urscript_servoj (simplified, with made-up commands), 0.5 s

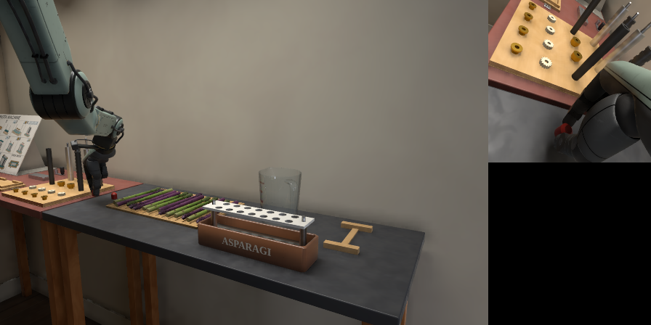R joints -41 31 51 25 -51 -42, 530 508 46, 1 2 -100, 29 96 2, 3, tips 21 40 148, 21 73 150, 8 52 78, -13 50 70. Torso joints 771. Base. Camera -129 -569 354, 80 56 -18, 57 -82 0
servoj([-0.7204, 0.5439, 0.8845, 0.4394, -0.8859, -0.7411])
rq_move(248)
set_thumb([0.021, 0.040, 0.148])
set_index([0.021, 0.073, 0.150])
set_middle([0.008, 0.052, 0.078])
set_ring([-0.013, 0.050, 0.070])
set_torso([0.771])
set_base([0.000, 0.000, 0.0000])

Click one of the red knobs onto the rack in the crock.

servoj([-0.7207, 0.5396, 0.9047, 0.4343, -0.8988, -0.7336])
rq_move(255)
set_thumb([0.025, 0.070, 0.136])
set_index([0.027, 0.044, 0.137])
set_middle([0.008, 0.053, 0.076])
set_ring([-0.013, 0.052, 0.068])
